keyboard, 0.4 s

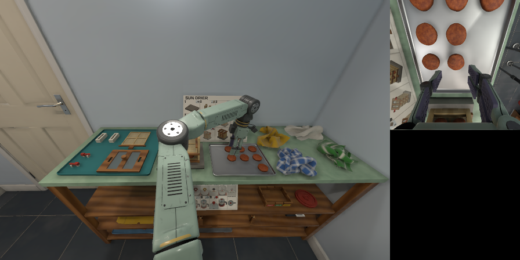R 201 460 528, -12 99 -1, 1 0 -100, 57. Base. Camera 541, 0 55 84, 100 0 0

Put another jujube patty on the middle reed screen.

> d5 f5 s1
